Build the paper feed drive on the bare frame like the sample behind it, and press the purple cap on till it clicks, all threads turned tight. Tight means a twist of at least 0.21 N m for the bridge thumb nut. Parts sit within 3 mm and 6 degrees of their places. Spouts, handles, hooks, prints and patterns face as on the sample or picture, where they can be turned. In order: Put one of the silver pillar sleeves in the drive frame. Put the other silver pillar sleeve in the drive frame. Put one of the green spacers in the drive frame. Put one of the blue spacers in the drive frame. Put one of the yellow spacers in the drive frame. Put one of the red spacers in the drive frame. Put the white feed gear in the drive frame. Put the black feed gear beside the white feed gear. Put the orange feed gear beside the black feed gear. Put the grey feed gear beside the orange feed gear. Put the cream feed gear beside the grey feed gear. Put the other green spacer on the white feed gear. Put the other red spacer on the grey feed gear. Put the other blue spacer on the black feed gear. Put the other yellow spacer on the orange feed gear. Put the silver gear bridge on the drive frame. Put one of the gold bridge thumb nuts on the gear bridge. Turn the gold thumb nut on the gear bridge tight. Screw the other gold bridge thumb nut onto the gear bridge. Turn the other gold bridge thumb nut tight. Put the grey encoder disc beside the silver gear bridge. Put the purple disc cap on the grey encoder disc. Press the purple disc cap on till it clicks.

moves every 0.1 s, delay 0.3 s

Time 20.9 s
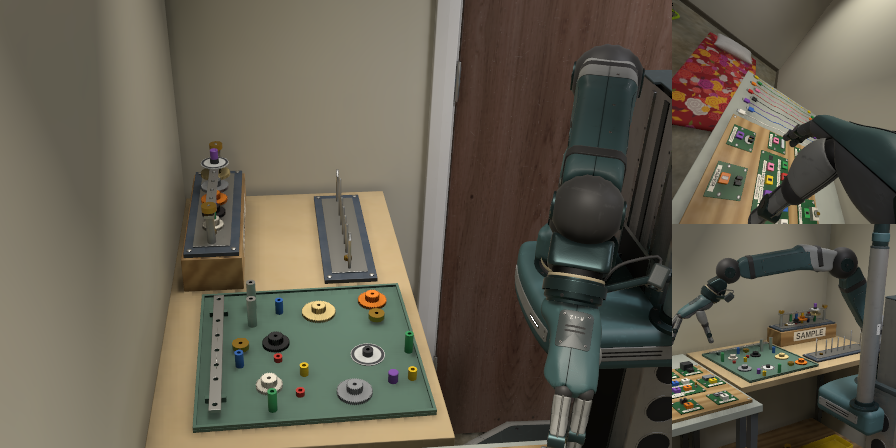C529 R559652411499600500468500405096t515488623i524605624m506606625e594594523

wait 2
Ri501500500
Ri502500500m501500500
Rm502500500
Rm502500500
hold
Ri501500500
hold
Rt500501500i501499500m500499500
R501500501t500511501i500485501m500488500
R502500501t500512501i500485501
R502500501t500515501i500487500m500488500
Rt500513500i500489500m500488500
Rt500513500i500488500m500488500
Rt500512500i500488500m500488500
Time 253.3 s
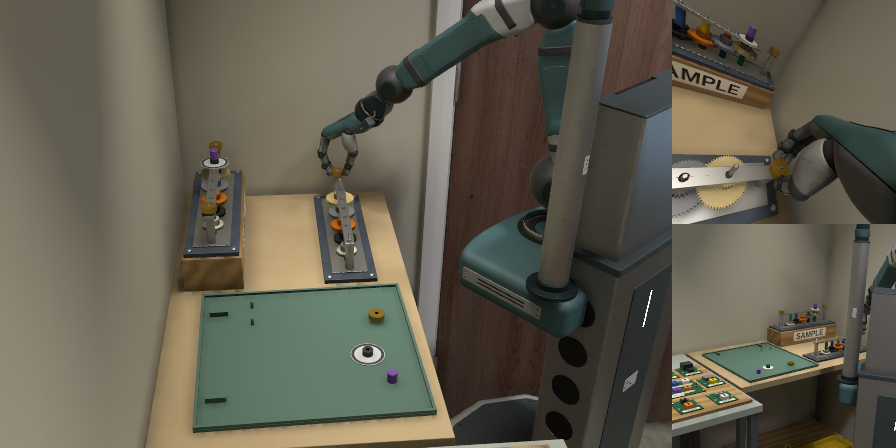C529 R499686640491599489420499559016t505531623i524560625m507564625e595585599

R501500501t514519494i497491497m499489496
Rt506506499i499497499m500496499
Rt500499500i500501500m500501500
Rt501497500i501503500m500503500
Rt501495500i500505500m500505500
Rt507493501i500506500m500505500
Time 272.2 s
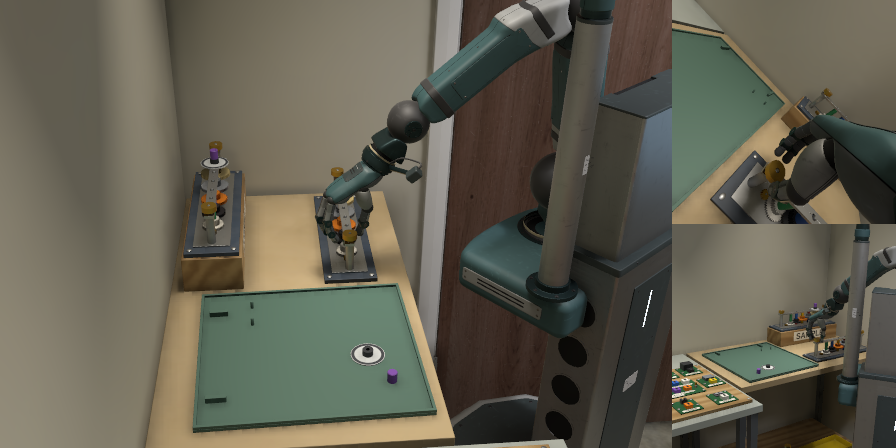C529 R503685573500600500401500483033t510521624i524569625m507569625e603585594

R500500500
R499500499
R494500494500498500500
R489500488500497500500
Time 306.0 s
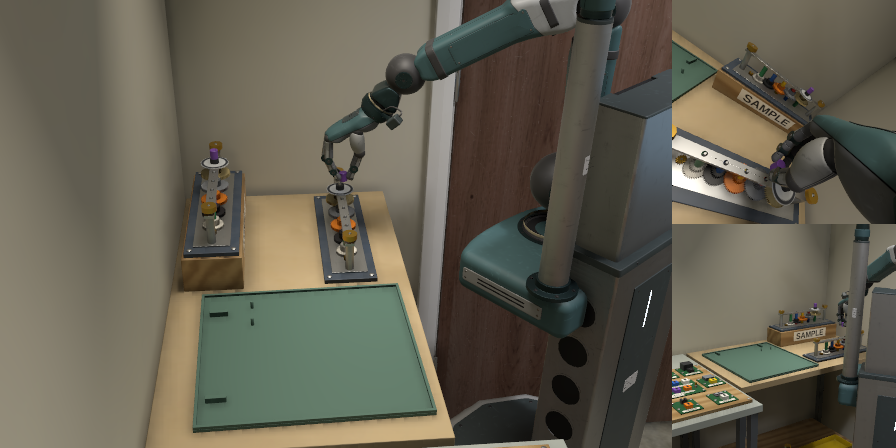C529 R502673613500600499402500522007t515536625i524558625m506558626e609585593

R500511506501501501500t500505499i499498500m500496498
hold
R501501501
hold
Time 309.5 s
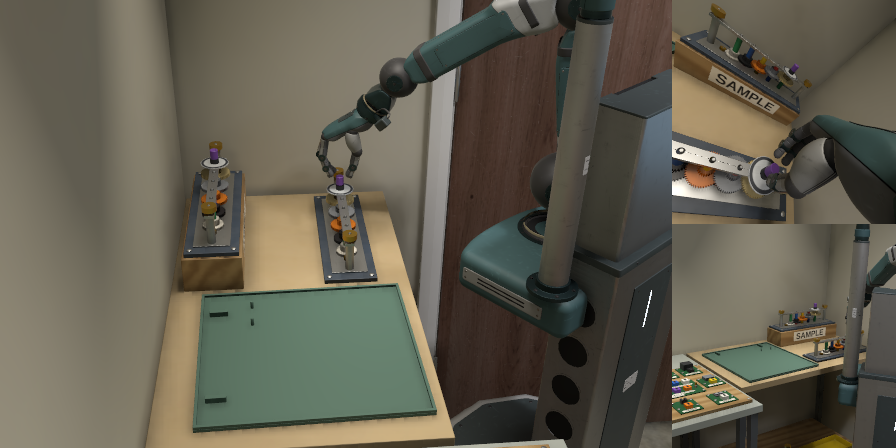C529 R500678624500600500405500531022t515528625i524566626m506565625e603585595

hold
Rt500505500i500494500m500495500
Rt500505500i500494500m500495500
Rt500505500i500494500m500495500
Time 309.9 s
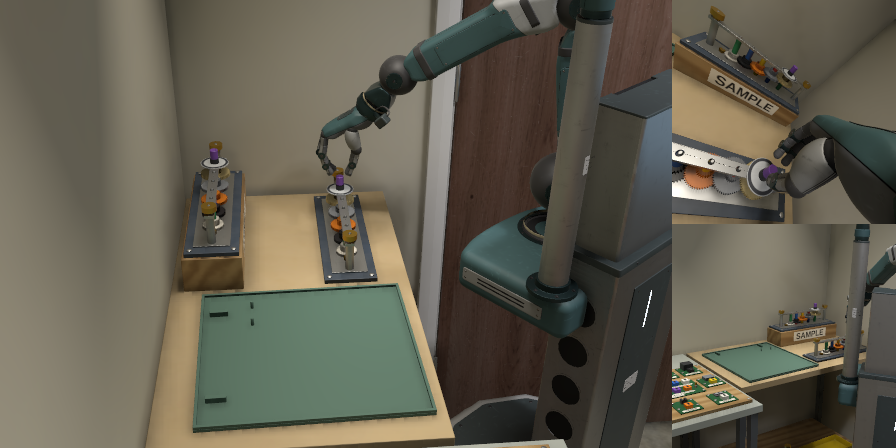C529 R500677624500600500405500531018t515530625i524564626m506563625e603585595

Rt500505500i500494500m500495500
Rt500505500i500494500m500495500
Rt500505500i500495500m500495500
Rm500498500
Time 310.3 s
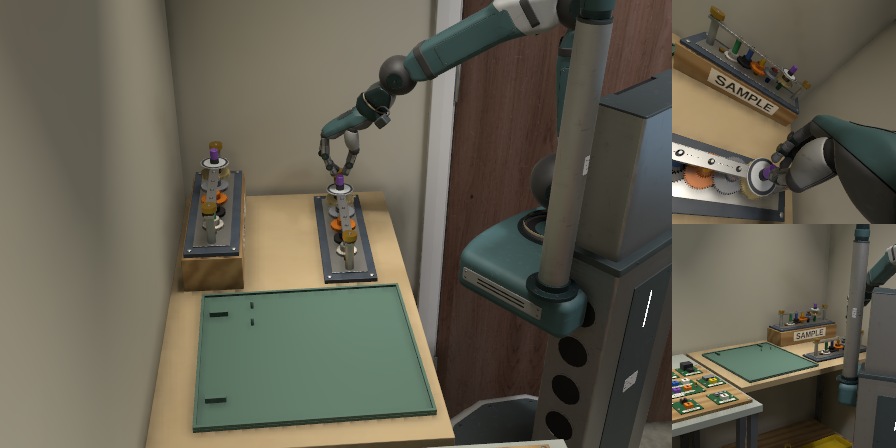C529 R500677624500600500405500531005t515536625i524557626m506557625e603585595

Rt501506498i499496498m500497499
Rt501511496i498494497m499495497
Rt502516494i498492497m499492497
Rt501508498i499496499m500496499
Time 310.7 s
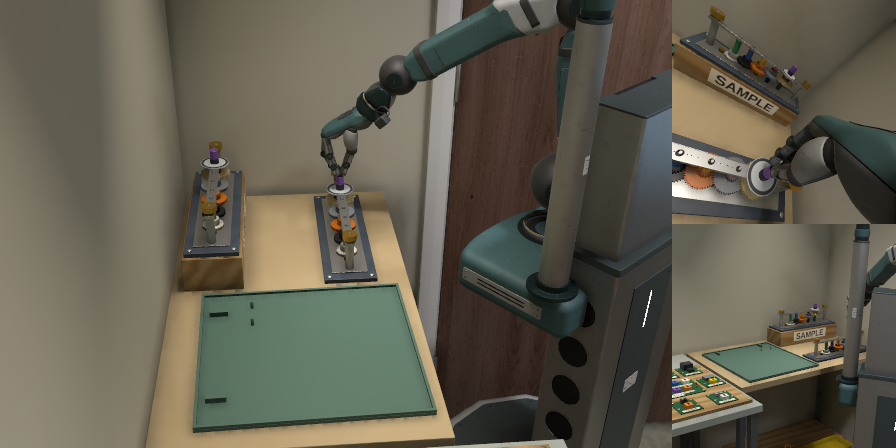C529 R500677624500600500405500531000t515541625i524551626m506552625e603585595

R500501500t501502500i499498500m500499500
R500503500t500502499i499498499
R500506500t500502499i499498499
R500506500
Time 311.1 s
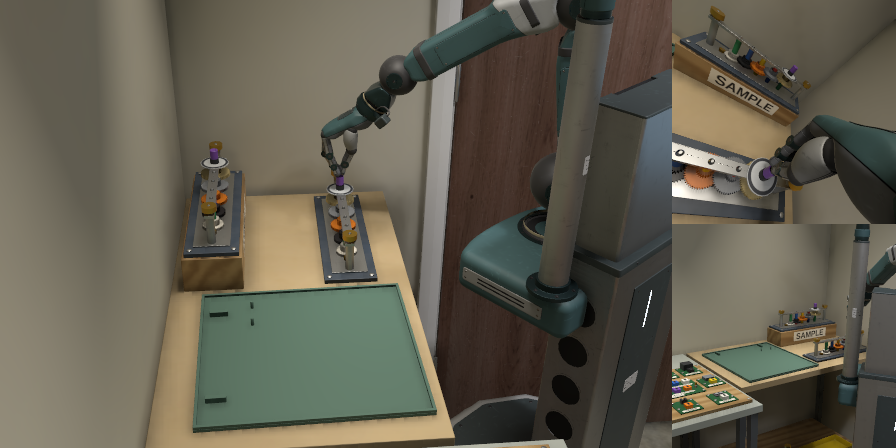C529 R500677624500600500405500531000t515543624i524550626m506551625e603585595

R500506500t501504499i500497499m500499500
R500508500t501507498i499495499m500498500
R500510500m500498500
R500512500t501509497
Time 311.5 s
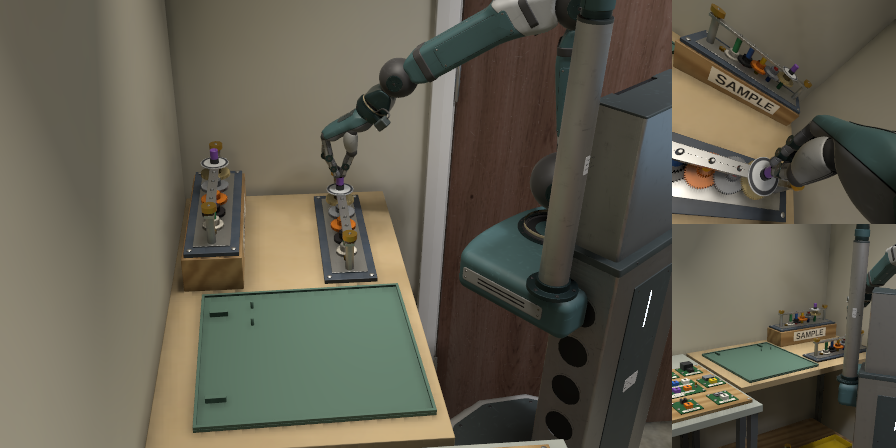C529 R500679624500600500405500531000t515542624i524550625m506550624e603585595

R500513500t501511497m500498500
R500515499t501512496i499496498
R501516500
R501517500t502514495i498495498m500497499
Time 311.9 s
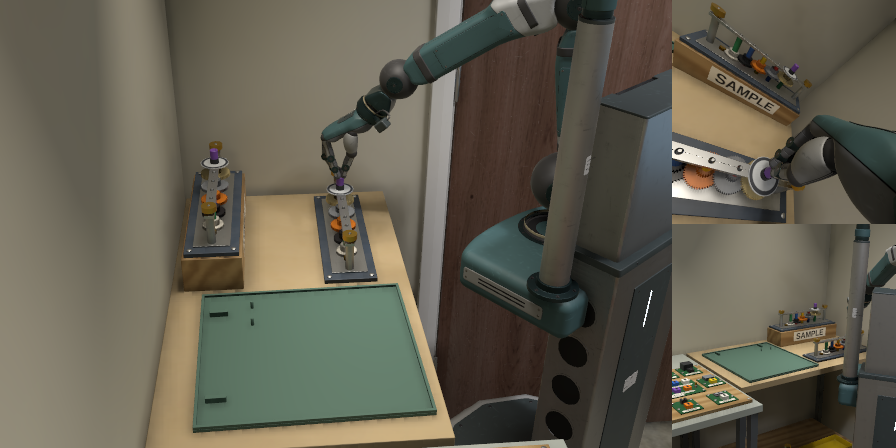C529 R500679625499600501405499531000t515541625i524548625m506548623e602585595

hold
Rt502516494i498494498m500496499
hold
Rt502517493i498493497
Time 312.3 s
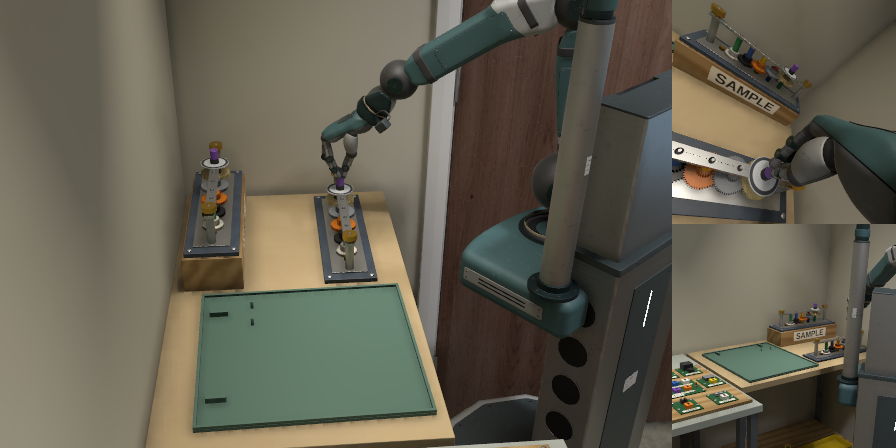C529 R500679625499600501405499531000t515541625i524548625m506548623e602585595

hold
R500515499
R500511499
R500505499
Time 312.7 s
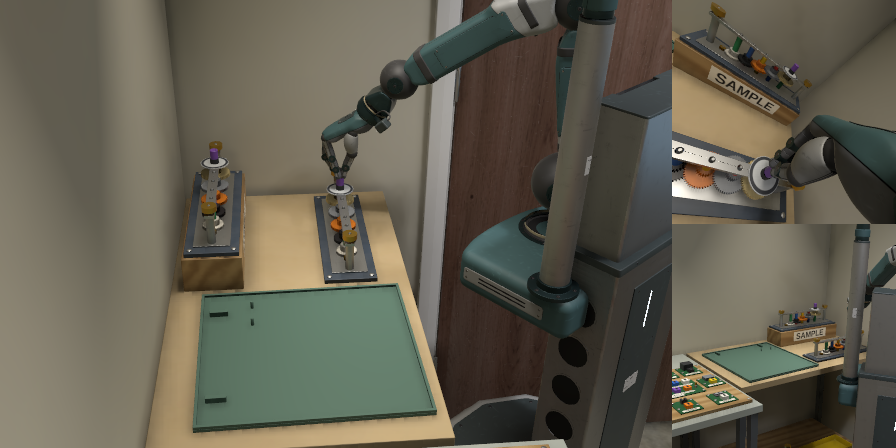C529 R500679625499600501405499531000t515541624i524548625m507548623e602585595

R500500499
R500496500t502516494m499496498
R500495500t501509496i499499499m500501499
Rt500495500i500508501m500509501
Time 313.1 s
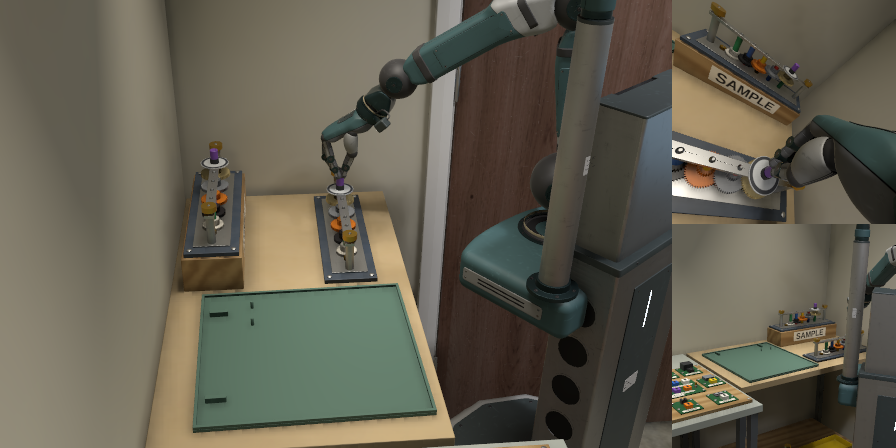C529 R500679625500600500405500531000t515542624i524548625m507548623e602585595

Rt500486500i501515501m500514501
Rt500485501m500514501
Ri500510500m500509501
hold
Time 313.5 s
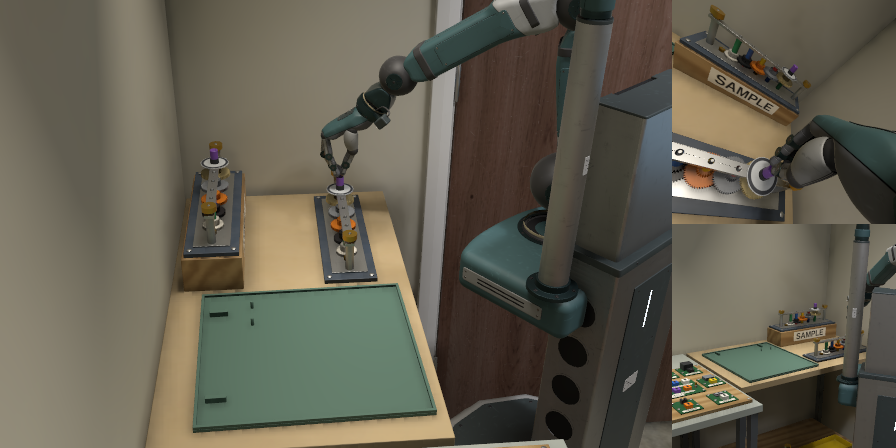C529 R500678625500600500405500531000t515542623i524553626m507553624e603585595

hold
hold
hold
R500501500
R500505500
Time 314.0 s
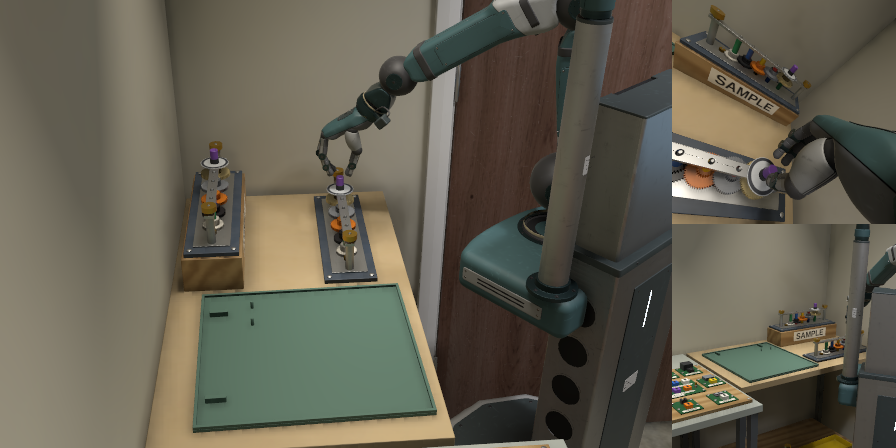C529 R500678624500600500405500531022t515528624i524565626m507565625e603585595

R500509500
R500511500
R500509500
R500506500
hold
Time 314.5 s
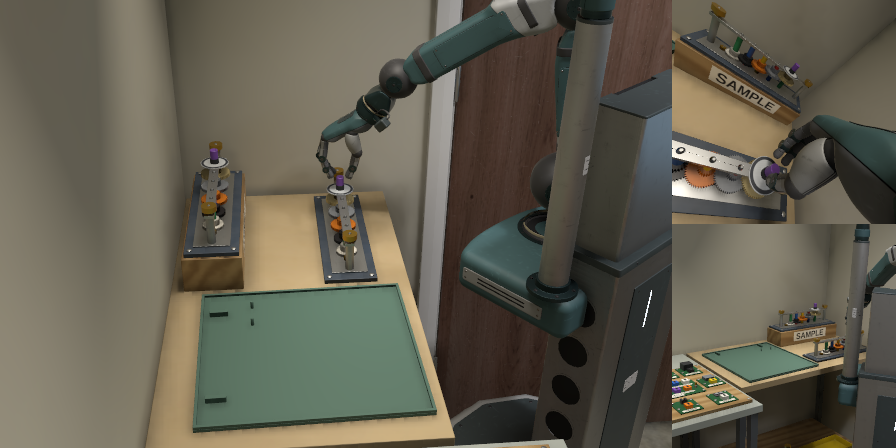C529 R500680624500600500405500531022t515528624i524565626m507565625e602585595

hold
hold
Rt500505500i500494500m500495500
hold
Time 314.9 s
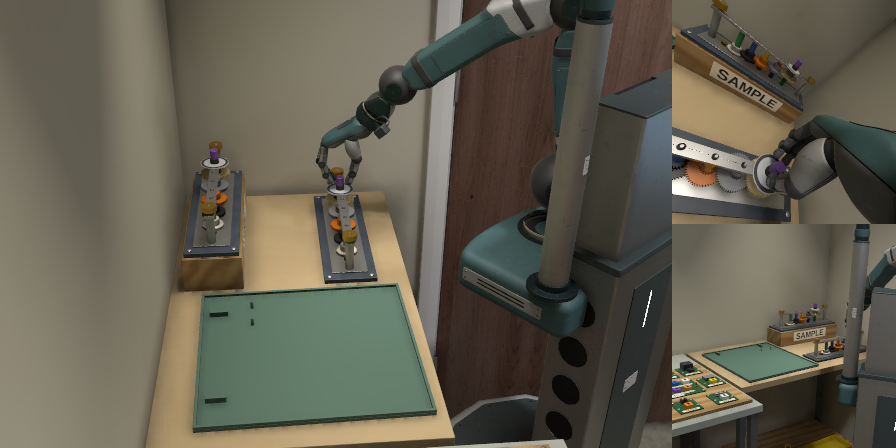C529 R500682624500600500405500531022t515528624i524565626m507565625e601585596

Rt500505500i500493500m500494500
Rt500504500i500493500m500494500
Rt500504500i500493500m500494500
Rt500499500i499493500m500499500
Rt500503499i499497499m500498499
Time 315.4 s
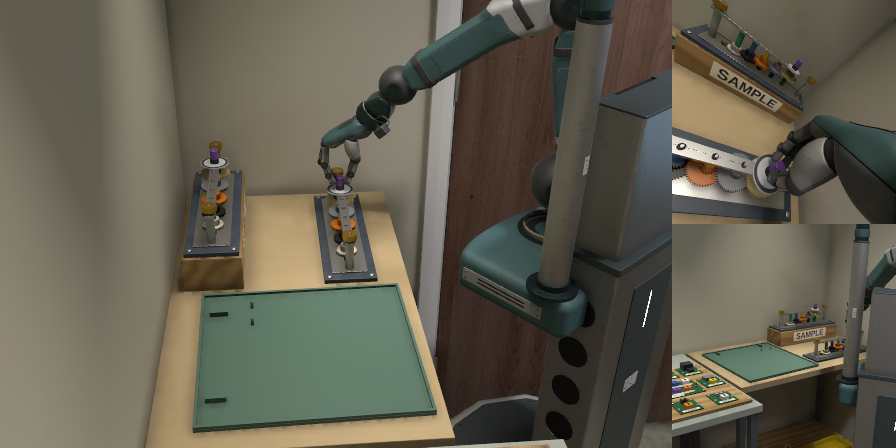C529 R500682624500600500405500531011t516532624i524559626m507560626e601585596

Ri499499498
hold
R501500500
hold
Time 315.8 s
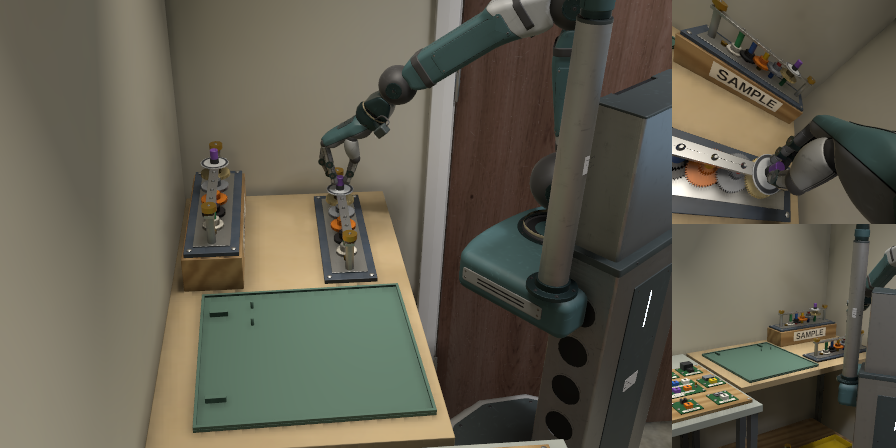C529 R500682624500600500405500531008t515532625i524555627m507558626e601585596

hold
R500499500
R500498500
hold
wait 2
